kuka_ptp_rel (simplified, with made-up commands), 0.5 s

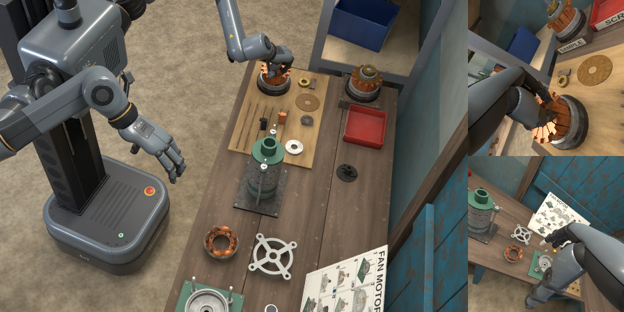R joints 40 101 -1 128 97 -86 48, 478 -288 1185, 0 0 -100, 100 0 0, 96, tips 17 -13 122, 29 106 123, 6 107 125, -18 107 121. L joints 98 83 -118 117 57 -82 111, 553 397 906, -13 21 -97, -58 -81 -10, 1, tips 16 -34 123, 24 -57 125, 6 -45 64, -14 -43 57. Torso joints 590. Base. Camera 877 -877 2143, -20 56 -80, 91 41 5

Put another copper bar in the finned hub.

R: PTP_REL {A1 0.20, A2 -0.07, A3 -0.19, A4 0.00, A5 -0.05, A6 -0.05, A7 0.02}
L: PTP_REL {A1 -0.12, A2 -0.06, A3 -0.03, A4 -0.07, A5 -0.07, A6 0.09, A7 0.06}
L: GRIP(6.1)
L: SET_thumb({thumb_x -2.8, thumb_y 11.0, thumb_z 1.4})
L: SET_index({index_x 0.7, index_y -12.2, index_z 3.1})
